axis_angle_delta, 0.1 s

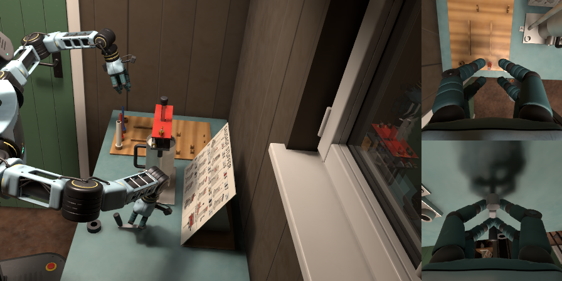R 467 -217 828, -22 13 -97, -53 -85 0, 13, tips 18 -12 129, 19 17 130, -19 8 129, -19 -2 128. L 507 321 1066, 33 -9 -94, -26 -97 0, 20, tips 19 18 131, 19 -18 131, -19 -18 131, -19 18 131. Base. Camera 263 -1161 1870, 34 75 -57, 94 -33 13

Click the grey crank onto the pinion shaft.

right position: 0.0 0.0 -0.4; gripper: 0.0; thumb: 0.0 2.0 -1.0; index: 0.0 -3.1 -1.7; middle: 0.0 -2.7 -1.8; ring: 0.0 2.5 -1.8
left position: 0.0 0.0 0.0; rotation: -0.60 -0.80 0.04 0.1; gripper: 2.1; thumb: -0.1 0.0 0.0; index: 0.0 0.0 0.0; middle: 0.0 -0.1 -0.1; ring: 0.0 0.0 0.0
base: 0.0 0.0 0.0
